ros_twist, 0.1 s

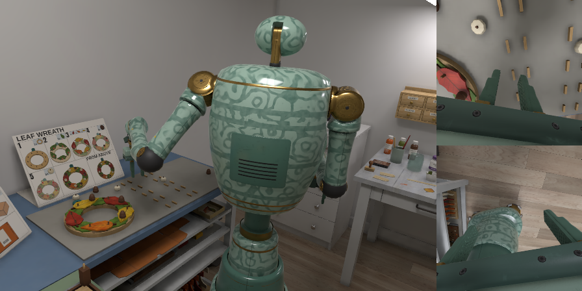R 362 -196 789, 0 0 -100, 0 -100 0, 110. L 98 541 902, -1 0 -100, 69 -73 -1, 31. Base. Camera -1131 -106 1530, 92 22 -33, 25 -97 6

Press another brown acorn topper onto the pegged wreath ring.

right_twist: {linear: {x: 0.000, y: 0.000, z: 0.000}, angular: {x: 0.00, y: 0.00, z: 0.00}}
right_gripper: {position: 0.110}
left_twist: {linear: {x: 0.237, y: -0.048, z: -0.001}, angular: {x: 0.00, y: 0.00, z: 0.00}}
left_gripper: {position: 0.031}
cmd_vel: {linear: {x: 0.000, y: 0.000}, angular: {z: 0.00}}
